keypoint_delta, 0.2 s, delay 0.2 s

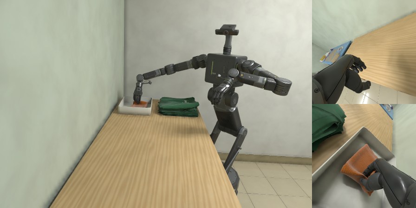R -128 627 2116, -3 99 13, -4 13 -99, 4, tips 16 41 123, 16 61 126, 4 59 125, -13 53 122, -27 54 109. L 419 426 1489, -11 99 -9, 78 14 61, 40, tips 14 -19 124, 21 -74 125, 4 -75 125, -13 -75 122, -28 -77 110. Base. Camera 678, 1 29 96, 100 -5 0

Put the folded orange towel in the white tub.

R497507506503501497503500506t504533481i504477491m501488494r501500500l500500500 L500500500503501503496499497t500499500i500500500m500500500r500500500l500500500 B500500500
